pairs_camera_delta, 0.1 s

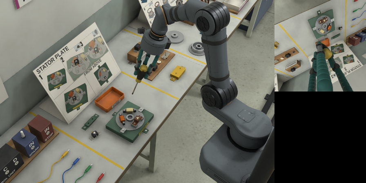R 20 -84 1490, -28 68 68, -20 65 -74, 38. Base. Camera 1274, 1 -68 -73

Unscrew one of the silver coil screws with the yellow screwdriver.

position x=-18 y=+28 z=-31 rotation rx=-2.5 ry=+15.1 rz=+0.4 grip=-16
